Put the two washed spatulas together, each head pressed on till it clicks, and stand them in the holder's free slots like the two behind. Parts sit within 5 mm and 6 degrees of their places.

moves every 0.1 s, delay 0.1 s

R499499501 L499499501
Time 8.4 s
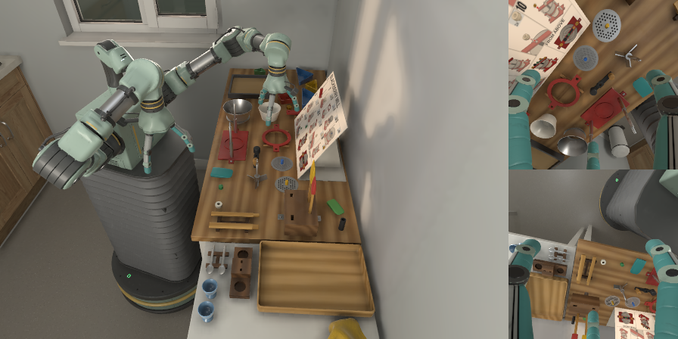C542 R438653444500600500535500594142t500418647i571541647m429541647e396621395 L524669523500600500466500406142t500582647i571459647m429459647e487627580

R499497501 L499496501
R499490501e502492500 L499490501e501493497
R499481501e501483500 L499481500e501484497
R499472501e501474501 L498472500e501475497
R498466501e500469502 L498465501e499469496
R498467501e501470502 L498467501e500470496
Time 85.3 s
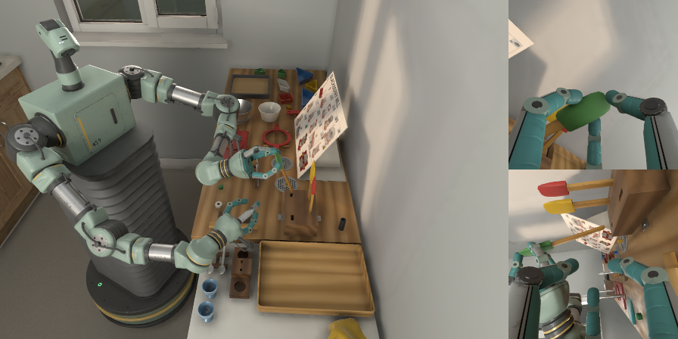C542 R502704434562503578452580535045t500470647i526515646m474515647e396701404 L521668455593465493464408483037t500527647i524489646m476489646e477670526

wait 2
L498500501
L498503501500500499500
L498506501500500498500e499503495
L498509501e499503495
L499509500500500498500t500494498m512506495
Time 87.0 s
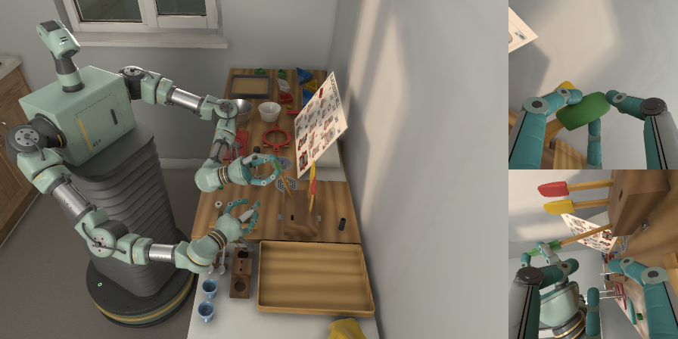C542 R502704434562503578452580535045t500470647i526515646m474515647e396701404 L520674454594466493465408484037t500527647i524489646m477489646e476673524

L532494520490500519500
L530496519490500518500
L524497515492500514500e505481514
L515498510495500509500
hold
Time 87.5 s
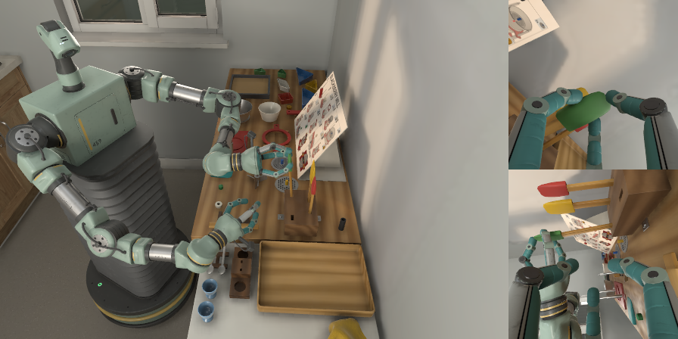C542 R502704434562503578452580535045t500470647i526515646m474515647e396701404 L533673460599488496488401496037t500527647i524489646m476489646e479667531

hold
hold
hold
L500500502500500501500
L502503503499500502500
L504508504
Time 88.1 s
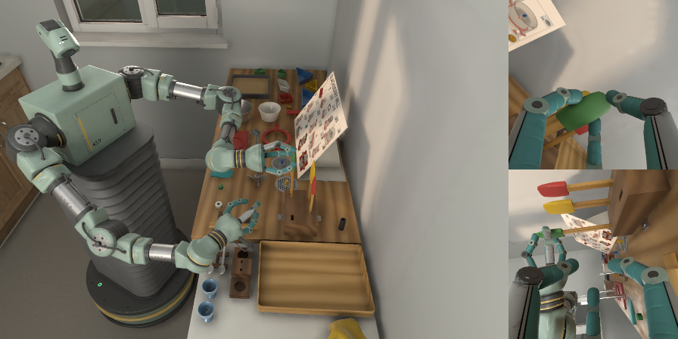C542 R502704434562503578452580535045t500470647i526515646m474515647e396701404 L535673462600492497492400498037t500527647i524489646m476489646e479664533

L504514503498500502500
L503518503499500502500i487505495m512506494
L501520501
L499516501
L498512500t500495499i491503497m509504497
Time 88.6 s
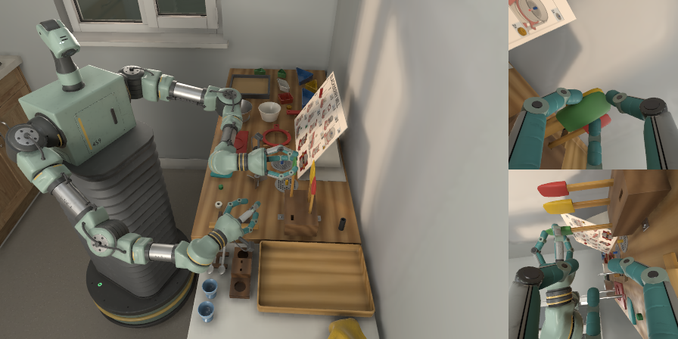C542 R502704434562503578452580535045t500470647i526515646m474515647e396701404 L537680463600495497495400500037t500527647i523489646m476489645e479667533

Lt500498499i497501499m503501499
Lt500501500i501500500m499500500
Lt500502500i502499500m498499500
Lt500504500i503499500m498499500
Lt500505500i503498500m497498500
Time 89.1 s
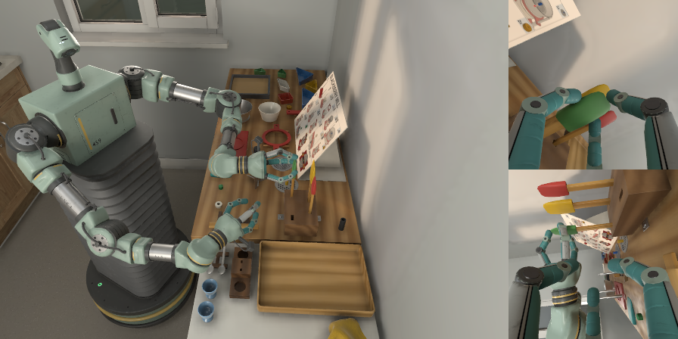C542 R502704434562503578452580535045t500470647i526515646m474515647e396701404 L537682462600495497495400500041t500529647i525488646m474488646e479669533

Lt500506500i505496501m495496501
Li504496501m496496501
Li503496501m497496501
hold
hold
hold
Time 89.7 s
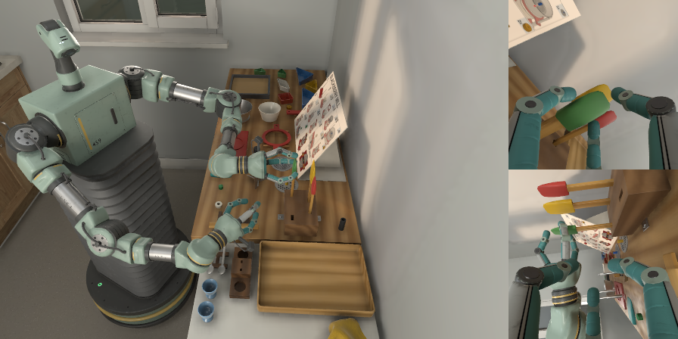C542 R502704434562503578452580535045t500470647i526515646m474515647e396701404 L537682462600495497495400500054t500535647i530483647m469483647e479669533

Rt500498500i502501500m498501500 L497499501
L495499501
R498498501500500501500 L492499501
R498498501500500502500 L490498501500500501500
R497498501500501505500 L487497501500500505500
R497498501499501509500 L486497502501500509500
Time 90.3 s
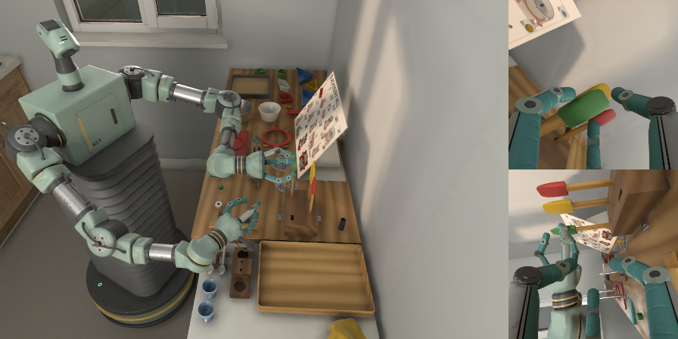C542 R502704434562504578451580535049t500468647i528516646m472516647e396701404 L535683463600496497496400500054t500535647i530483647m469483647e479669533

R496497501499502515500 L486495503501500514500e502492502
R496496501499502519500 L487494504502500518500t500503500i503498500m497498500e503488503
R495495501499503523500 L490492506502500521500t500510500i509495500m491495500e504482506
R494496502499504525500 L492491507502501523500m492495500
R493496502499505526500 L494490509502501524500
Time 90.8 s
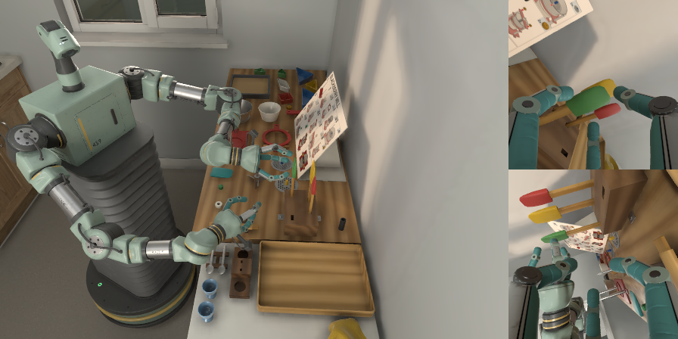C542 R501704434562519576435567536049t500468647i528516646m472516647e395699400 L530682464598517497517401498065t500541647i535480647m465480647e479667535

R492496503499506526500 L495489510502501525500
R491496502499507526500 L496489512503501525500
R491495503499507525500 L497488513503501525500
R490495502499508525500 L496488514502501525500
R490496503498509525500 L496488515502501525500
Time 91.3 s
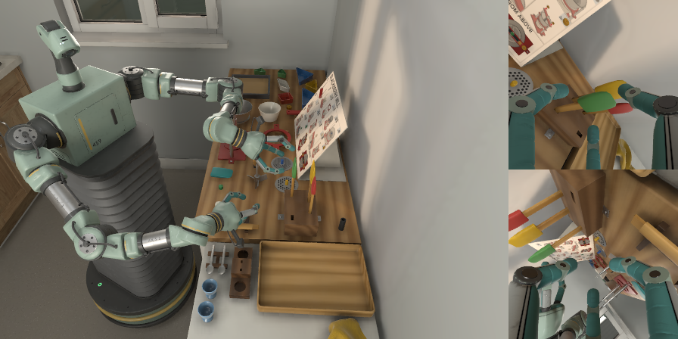C542 R499703435558541571419541542049t500468647i528516646m472516647e395691393 L529679468587549497549413493074t500545647i539478647m461478647e481658540

R489496503498510525500 L494489516502501525500
R489496504497511524500 L493490517502501525500
R488496504497512524500 L491490518502501525500
R488496504497513523500 L490491519502501525500
R488496504496514523500 L487492519501502525500
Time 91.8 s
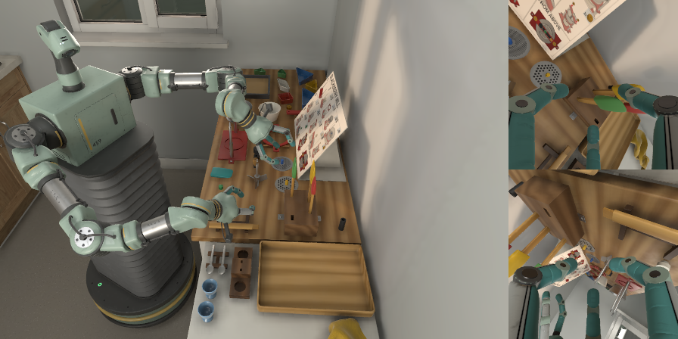C542 R495703436550561562417514553049t500468647i528516646m472516647e396682390 L526676475565576498575435490074t500545647i539478647m461478647e481649544

R488497504496514522500 L485494520501502525500
R488497504495514522500 L482496520501502525500
R488497504495515521500 L480497521501502525500
R488497504495516520500 L478499521502502525500
R488498504494517520500 L476501521501501525500
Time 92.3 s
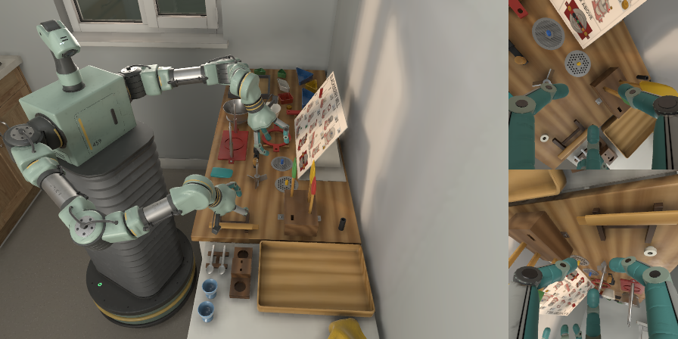C542 R490703437540578549428494569049t500468647i528516646m472516647e400673389 L520675483536593498592464487074t500545647i539478647m461478647e480642548

R488498504494517519500 L472503521501501524500
R488499503493517519500 L468506521501501522500
R489499503493518518500 L462510523501502518500
R490499503492519517500 L456515525500501514500
R491500503492519517500 L450522526500501509500
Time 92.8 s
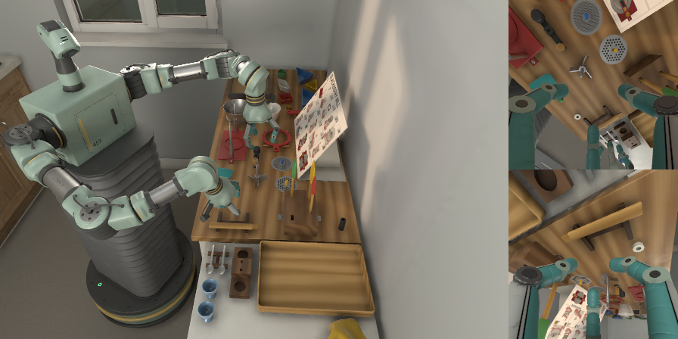C542 R486703438527590534450484585049t500468647i528516646m472516647e404664392 L507678492507600499599493484074t500545647i539478647m461478647e480638555

R491500504491519516500 L447528526
R492500503491519515500 L446535524
R493501503490520514500 L448540521
R494502502489520513500 L452546518
R495502501489520513500 L458550515
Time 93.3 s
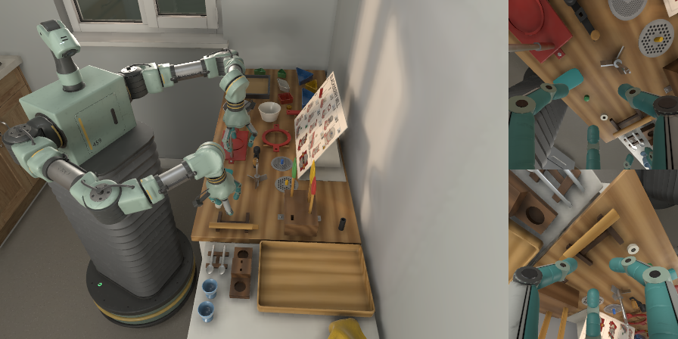C542 R483704439514598517478487597049t500468647i528516646m472516647e410656398 L487691502501600499599499484074t500545647i539478647m461478647e477644570

R496502502489518512500 L467551511500500501500
R497502501491516510500 L475548508e496536509
R497502501492513507500 L483538505
R498501500494510505500 L489528503
L494515501
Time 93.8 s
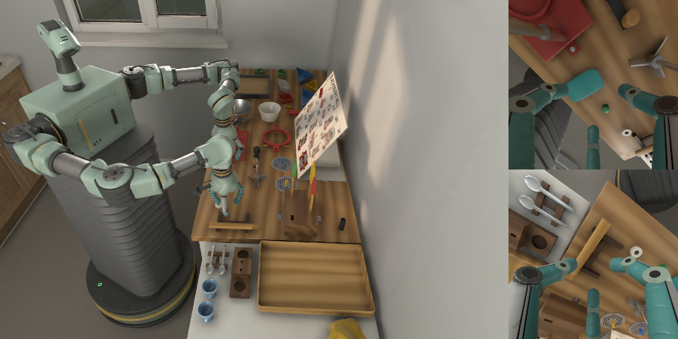C542 R482706439501600502502498600049t500468647i528516646m472516647e416651407 L476711506500600499599500484074t500545647i539478647m461478647e475656576

hold
hold
L499499499
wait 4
R497499499 L498498499
R497500499
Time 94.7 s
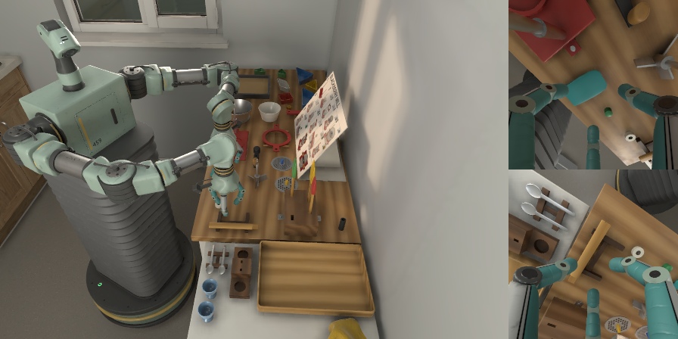C542 R482706439500600500506500600049t500468647i528516646m472516647e417650410 L476714506500600499599500484074t500545647i539478647m461478647e475659576

hold
hold
hold
R499502499503500500500 L499503500
R500506499507500499500 L499508500
R502514497513500499500 L499517501501499500500
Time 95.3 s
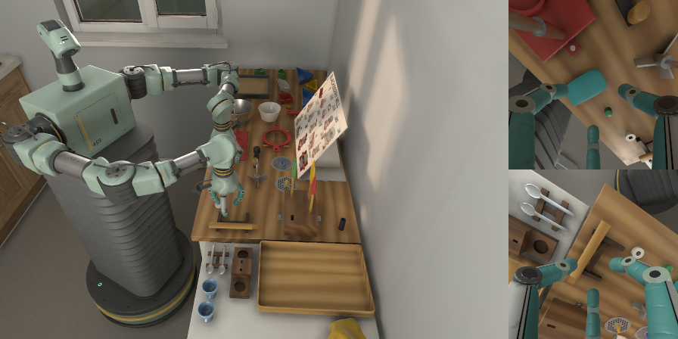C542 R481706439500600501506499600049t500468647i528516646m472516647e417650409 L476714506500600499599500484074t500545647i539478647m461478647e475659576

R504521496517500498500 L498523501501498500500
R506527495521500499500 L498529501
R506531495523500498500 L498531501500498500500
R505533496521500499500 L498529501
R504535497517500499500 L498525501
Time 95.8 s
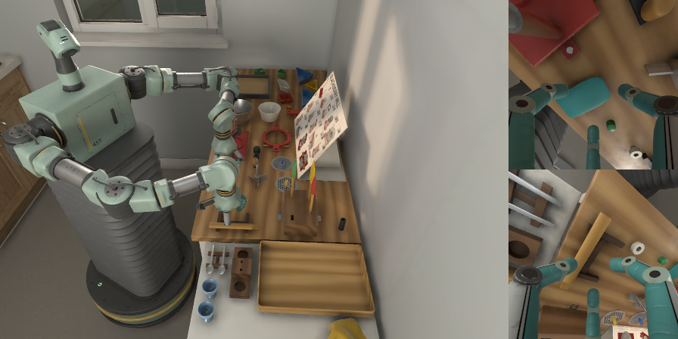C542 R484716438501597526505474596049t500468647i528516646m472516647e415660406 L476724507500600500599500486074t500545647i539478647m461478647e474665576

R502532498511500499500 L498519500
R500528499 L498514500
R498520500 L499508499
R498513500 L499505500
hold
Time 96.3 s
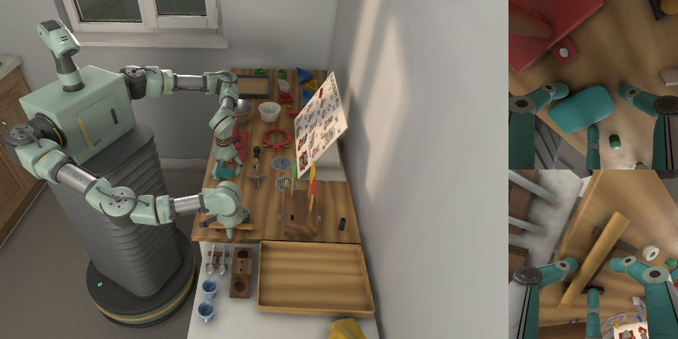C542 R485728438502593538505462592049t500468647i528516646m472516647e413671407 L476731507500600500599500486074t500545647i539478647m461478647e473670577

hold
hold
Rt500502500i497499500m503498500 Lm499499500
Rt500503499i496498499m504497498
Rt500506498i492496498m509495497 Lt500500499
Rt500506498i492495497m509495497
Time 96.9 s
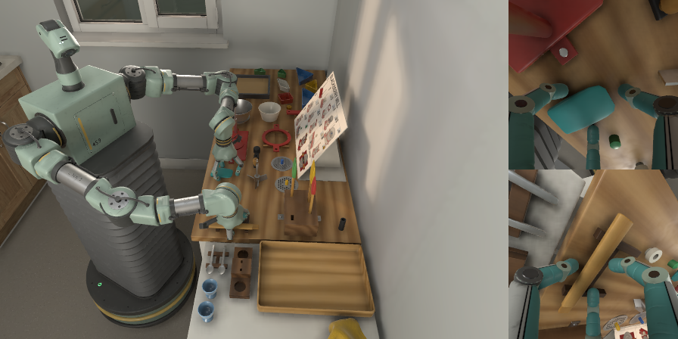C542 R485729438502593537505463593045t500470646i527516646m474515647e414671407 L476732507500600500599500486074t500545647i539477646m461477646e473671577

R498499500t500503500i496497499m505498499 Lt500495499i496502500m503502500
Rt500503500i496498499m504498499 Lt500488500i490506500m510506500
Rt500497502i503502502m497502502
Rt500501500i498499500m502499500 Lt500489500i490506500m510506500
Rt500499501i502501502m498501502 Lt500496500i490506500m510506500
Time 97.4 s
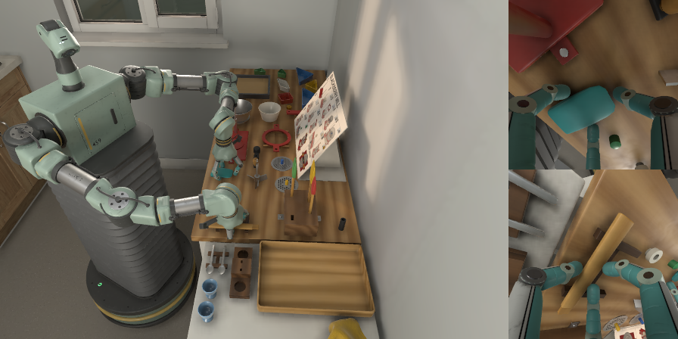C542 R485729438502593537505462593030t500475645i520512644m481511644e414672407 L475732507500600500599500486061t500536646i535480647m466480646e473671577

Rt500499501i502501502m497502502 Lt500501500i493504500m500500501
Lt500498499i495502499m504502499
Ri502501501 Lt500493498i492504497m508504497
Ri500499500m500499500 L499502499
Rt500504499i495497498m505497498 Lt500494499
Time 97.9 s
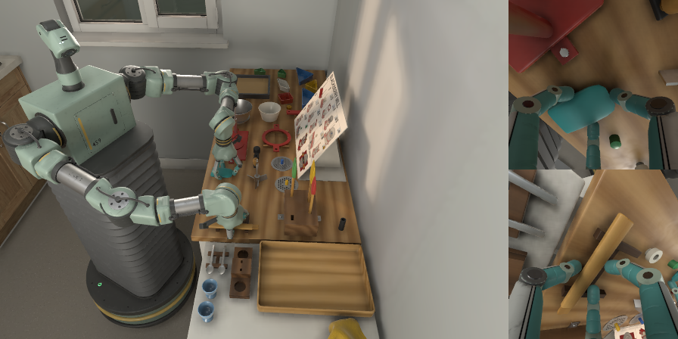C542 R485729438502593538505462593036t500474647i522513647m478513647e414672407 L475732507500600500599500486054t500533646i532482646m469482646e473671577

Rt500505498i493496497m507495497
R498498500t500506498i492495497m508495497 Lt500496499
R498497500t500505498i493496497m507496497e501503504
R498496500i495497498m505497498
R498496500t500504499
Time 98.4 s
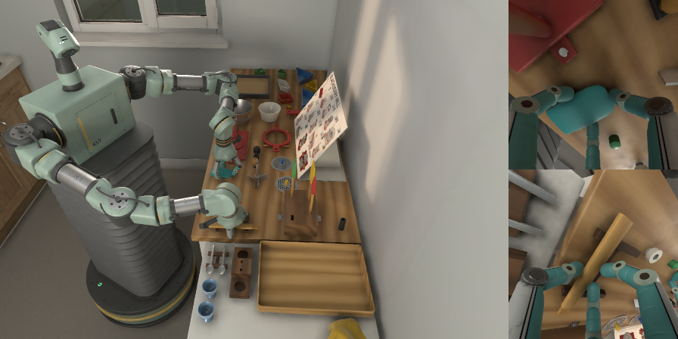C542 R485729438502593538505462593023t500478645i515509644m485509644e414672407 L476732507500600500599500486053t500531646i532482646m470482646e473671577

hold
R498496500t500502500i498499500m502499500
Rt500502500
Rt500498503i504502504m496502504
Rt500500502i502501503m498501503
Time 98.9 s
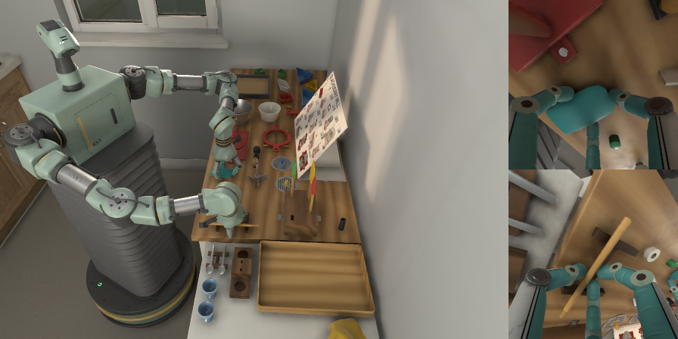C542 R485728438502593537505462593014t500482644i512507643m488507643e413672407 L476732507500600500599500486053t500531646i532482646m470482646e473671577

Rt500501502i501500503m499500503 Li491503499
Rt500504500i498498501m502498501
Rt500505500i497498500m503498500
Rt500502499i497498499m503498499
Rt500505498i494496497m506496497
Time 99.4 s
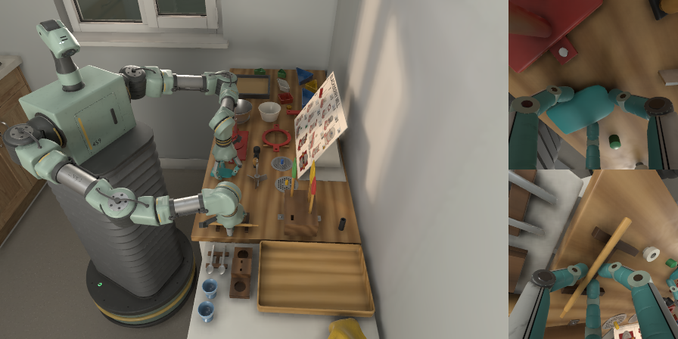C542 R485728438502593538505462593015t500484647i513508647m487508647e413672407 L476732507500600500599500486053t500531646i532482646m470482646e473671577

Rt500506497i492495496m508495496
hold
Rt500507497
hold
hold
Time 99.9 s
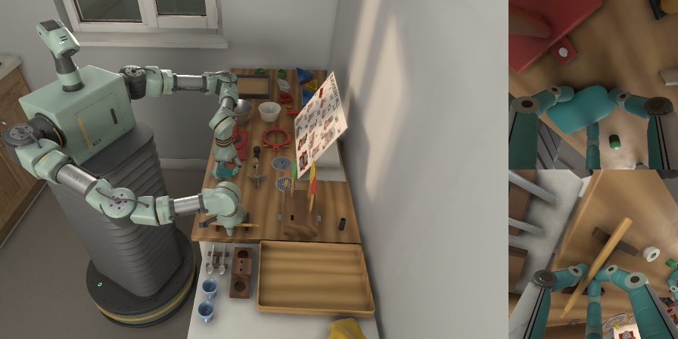C542 R485728438502593537505462593007t500485646i507506645m493506645e413672407 L476732507500600500599500486053t500531646i532482646m470482646e473671577

R499494499501499499500 L499496498500500499500
R498490498502498498500 L499490495499500498500
R498483497505496495500 L500480490498500494500
R497480495507494492500 L501471484496501490500
R497477493510492488500 L501463477494501486500t500495499i491503498m508503499
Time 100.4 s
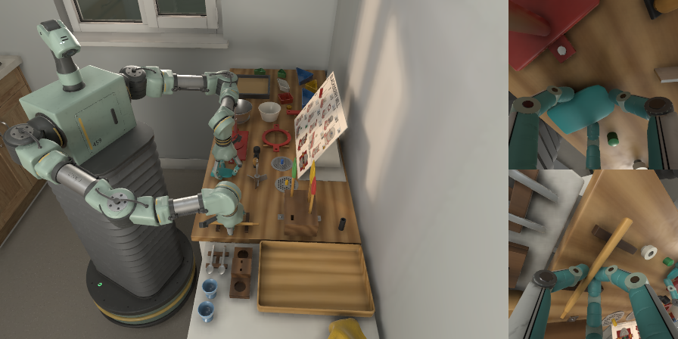C542 R485726438503592539503461592006t500485646i507506645m493506645e413671406 L476730506502600499599498486053t500532646i532481646m469482646e473670576

R496478492511490485500 L502458471493502482500
R497479491512489483500 L504455466492502479500
R497481490513488481500 L506454462492502478500m510503498
R497483489513489481500 L507454457491501477500
R497486488512489480500 L508453454491501477500
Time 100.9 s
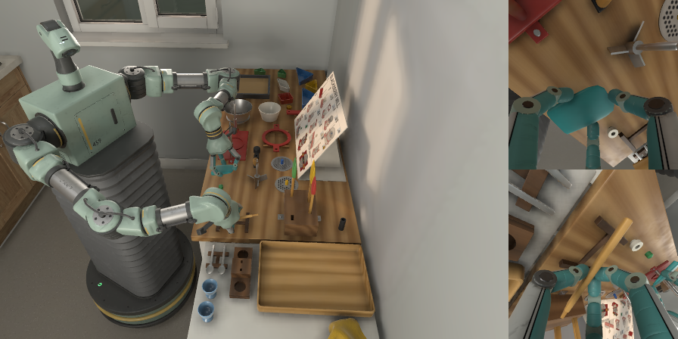C542 R485717435515584553482450584006t500485646i507506645m493506645e406674397 L478714494525596490595474485053t500531646i531481646m469482647e477662569

R498487488511490480500 L508453451491502477500e510481454
R498489488511490479500 L509452450492502477500e508481451
R498489488511491479500 L509453449492502477500
R498491488510492478500 L511454448492501477500
R499492489510493478500 L511456448492501477500
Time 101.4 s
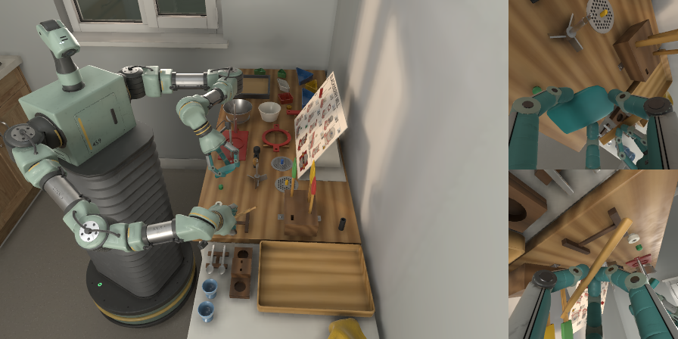C542 R485712431527568568455446572006t500485646i507506645m493506645e399680391 L483696475553582478582444488053t500531646i531481647m469481647e481653551

R499493490509493477500 L512458448492501477500
R500493492509494477500 L512459449492501477500
R500493493509494477500 L512462451492501476500
R501494495508495477500 L512465454492502476500e494508460
R502495497508496476500 L512469457492502476500
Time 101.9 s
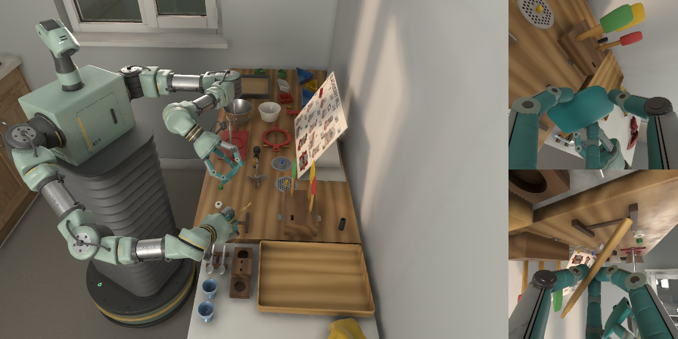C542 R486709427538549579433456560006t500485646i507506645m493506645e393687390 L489679453575559469560421495053t500531646i531481647m469481647e480647531

R502496499507497476500 L513475461492501476500
R503496502507498476500 L513479465492501477500
R504495504506498477500 L512485471493501479500
R504496506506499480500 L511489477494501481500
R504496507504499485500 L509493484495501486500
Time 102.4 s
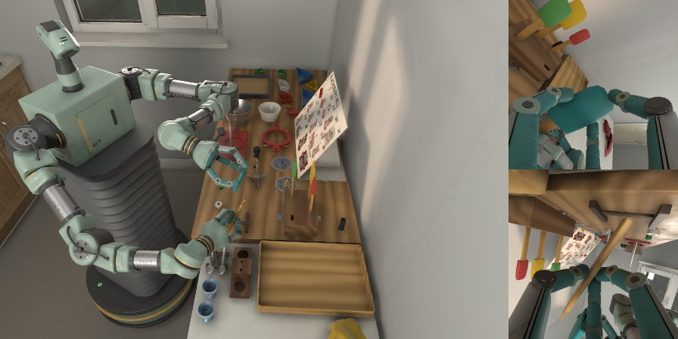C542 R488707426547527584419475553006t500485646i507506645m493506645e391695392 L495668437588529463533406504053t500531646i531481646m469481647e478652519

R503497506503500489500 L507496489496501490500
hold
R500498503 L502499498499500497500
hold
hold
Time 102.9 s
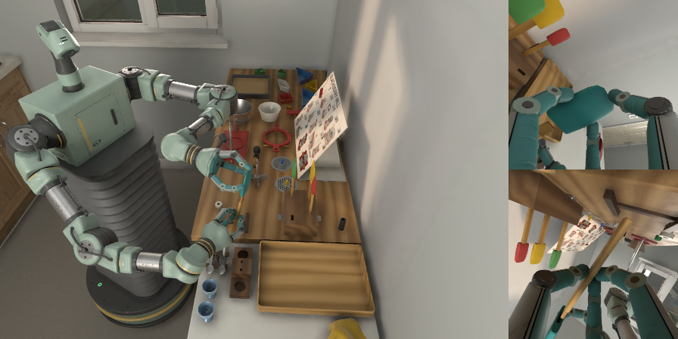C542 R489706428550516585416485552006t500485646i507506645m493506645e391698395 L498667432591515462519402508053t500531646i532481647m469481647e477654516

Lm510502497
hold
hold
R498498502 L498498502i491503498
R499497503 L498498503m509503498
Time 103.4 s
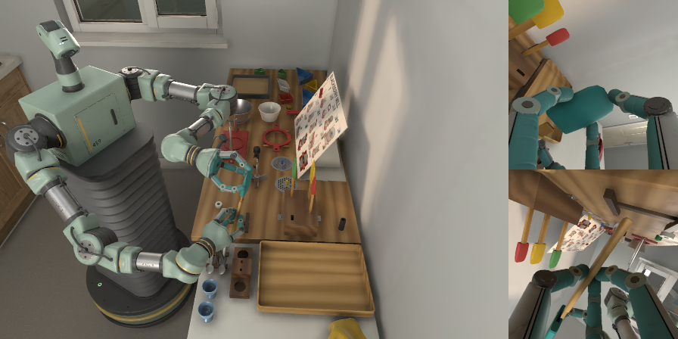C542 R489706428550516585416485552006t500485646i507506645m493506645e391698395 L498667432591514462519402508053t500531646i532481647m470481646e477654516

hold
Lt500497499
L499499502
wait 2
R499498501500500499500
R499497501 Li490503498
R500496501499500498500
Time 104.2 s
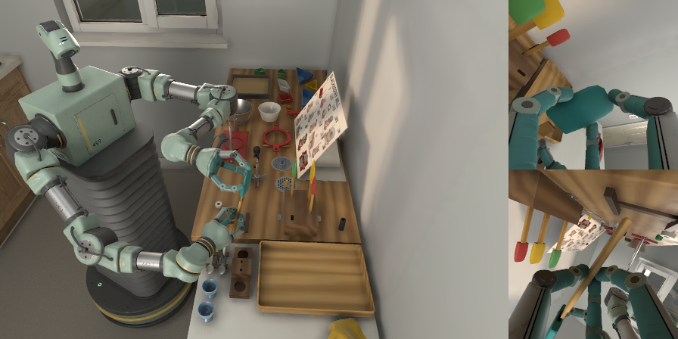C542 R489706428550516585416485552006t500485646i507506645m493506645e391698395 L498667432591514462519402508053t500531646i532480647m470481646e477654517

R501495501
R502494501499499498500
R501494501
R501494502
R500493502
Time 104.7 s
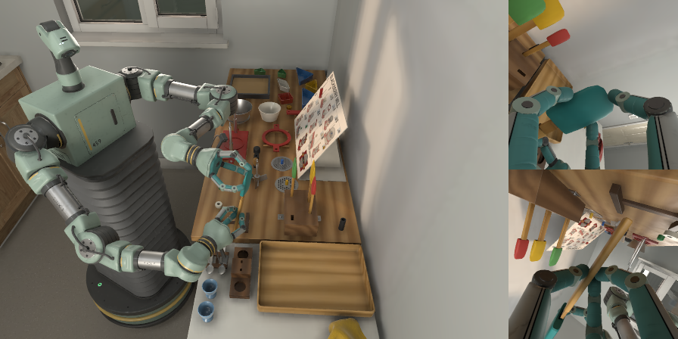C542 R490705428549515586415488551006t500485646i507506645m493506645e393697395 L498667432591514462519402508053t500531646i532480647m470481646e477654517

R500492502
R500490502
R500490501
R500491501
hold
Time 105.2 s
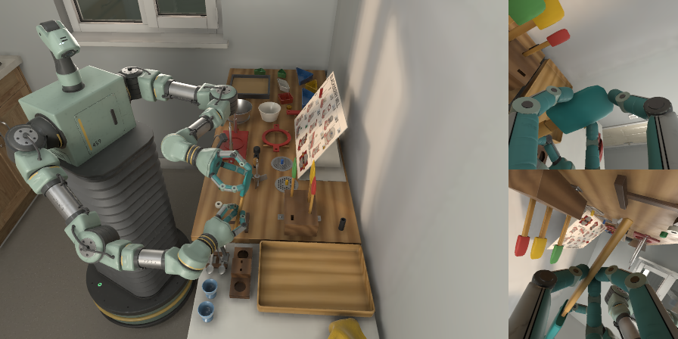C542 R491702428549515586415488551006t500485646i507506645m493506645e393696395 L498667432591514462519402508053t500531646i532480647m470481646e477654517

hold
Lm510503498
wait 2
R499495502t500510495i491493494m508493494 Lm509503498
R499493502t500516492i485489489m515489489
R500490502t500517491i484488488m515489488
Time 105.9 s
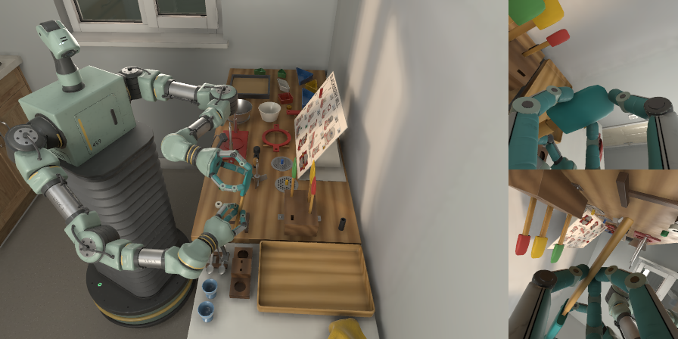C542 R491701428549515586415488551005t500486646i506506644m494506644e393695395 L498666432591514462519402508053t500531646i532481647m470481646e477654517

R500488502t500517491m515489489
R501486502
R501486502t500516492i486489489
R501487502
R500488502t500515492i486490490m513490490
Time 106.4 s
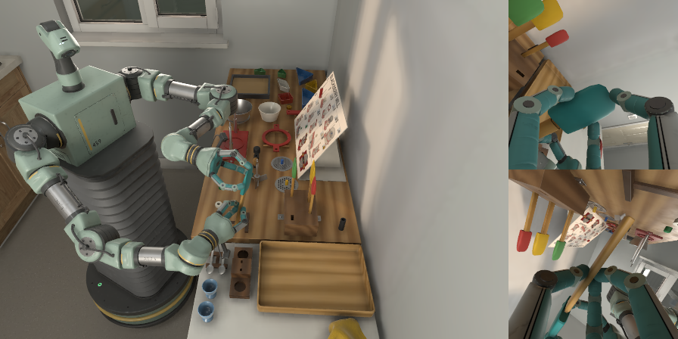C542 R492698428549516586415488551004t500486646i506506644m495506644e394694394 L498666432591514462518402509053t500533647i532483647m469483646e477654517

Ri487490490m512490491
R499493502t500514493i487491491m511491492
Ri488491491m510491492
hold
Rt500513493i488492492m509492493
hold
R499498501i488492492 L498501501
R498500501 L499498501
R497501501 L499497501500500500500t500497499i495500499m505500499
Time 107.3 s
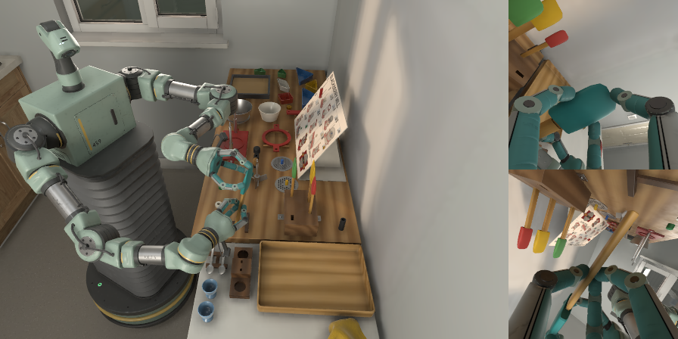C542 R492696429549515586415488551004t500486646i507505644m496505643e394693394 L498666432591514462518402509053t500534647i532483647m469484646e477654517

Lt500501500i500501500m500501500
R498501501 L499497502t500502500i501500500m499500500
R498501501 Lt500504500i502499500m498499500
Rt500514493i488491492m510491492 Lt500504500i503498500m497498500
Lt500508500i506496500m494496500
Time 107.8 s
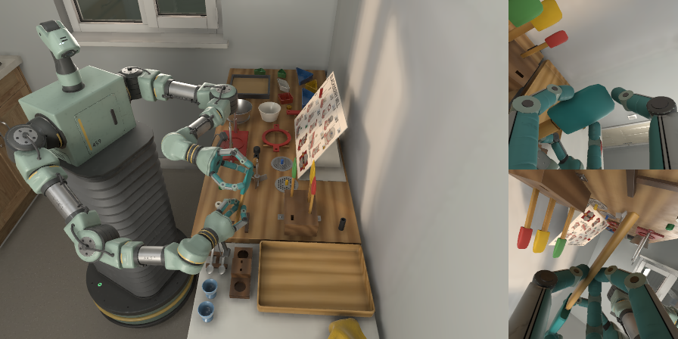C542 R492696429549515586415488551004t500486646i506506644m495505643e394693394 L498665433591514462518402509058t500536647i534482647m467483647e477653517

L499498501t500506500i504497500m496496500
Li502498500
Rt500513493m510492493
Li499499500
Ri489492492
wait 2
L499500501500500501500
L501501501499500503500
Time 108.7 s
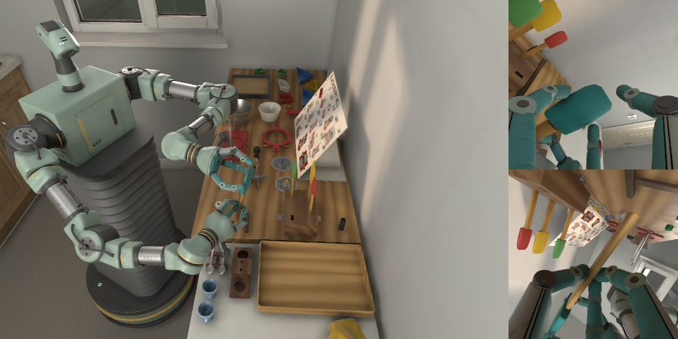C542 R492697429549515586415488551004t500486646i506506644m495505644e394694394 L498665433591514462518402509069t500543647i537478647m463479647e477653517

L502502501499500504500
L502502502499500504500
Ri488491492
hold
hold
